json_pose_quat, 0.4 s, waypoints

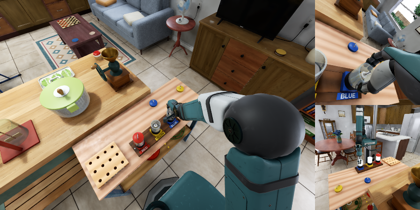R 301 477 111, 1 2 -100, 48 88 2, 49, tips 15 14 124, 24 77 126, 6 77 125. Base. Head 50 57. Camera -15 227 805, 35 42 -84, 77 -64 0
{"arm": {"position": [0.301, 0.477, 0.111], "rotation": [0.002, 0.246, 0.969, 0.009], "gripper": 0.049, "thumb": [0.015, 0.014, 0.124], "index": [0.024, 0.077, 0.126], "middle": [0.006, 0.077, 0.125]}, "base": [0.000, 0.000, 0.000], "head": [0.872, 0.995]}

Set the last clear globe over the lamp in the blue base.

{"arm": {"position": [0.301, 0.477, 0.110], "gripper": 0.052, "thumb": [0.015, 0.012, 0.125], "index": [0.024, 0.079, 0.126], "middle": [0.006, 0.079, 0.126]}, "base": [0.000, 0.000, 0.001]}
